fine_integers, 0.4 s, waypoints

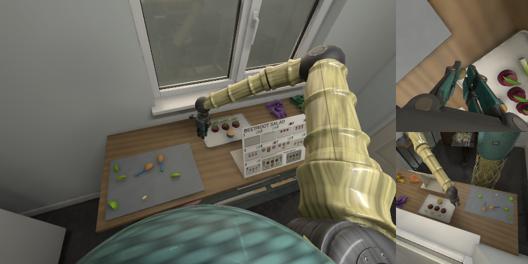R 729 -211 97, -1 0 -100, 61 -79 -1, 16. Base. Head -15 48. Camera 126 -22 821, 65 -17 -74, -26 -97 0
72924,-21053,9742,-29664,-10198,80,1602,0,0,0,-2614,8378

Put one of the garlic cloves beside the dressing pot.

74005,-34679,8287,-31279,-2764,156,1131,23,0,0,-2608,8377
